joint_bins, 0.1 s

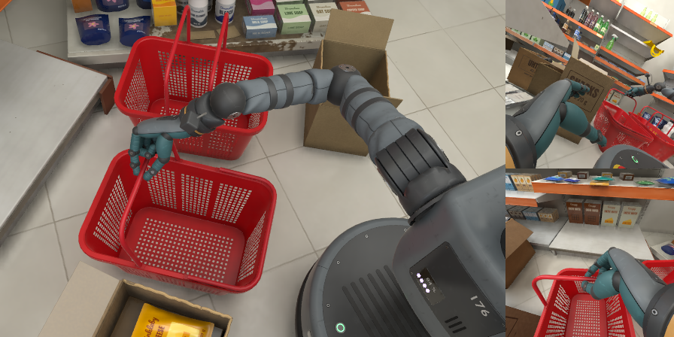R joints -38 61 46 114 -126 55 -110, 412 -450 360, 47 34 -82, 60 -80 1, 1, tips 16 34 124, 16 56 125, 6 44 68, -10 42 60, -22 40 54. L joints -35 43 -3 110 -28 49 120, 269 105 303, -4 -98 -18, -91 12 -40, 96, tips 15 12 123, 21 -106 124, 4 -106 125, -13 -107 122, -28 -104 102. Torso joints 125. Camera 500 -9 1107, -33 -41 -85, -89 45 12

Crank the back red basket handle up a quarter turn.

126 124 131 134 127 131 129 0 128 128 128 128 128 128 128 128 128 128 128 128 128 128 128 128 128 128 128 128 128 128 255 128 128 128 128 128 128 128 128 128 128 128 128 128 128 128 128
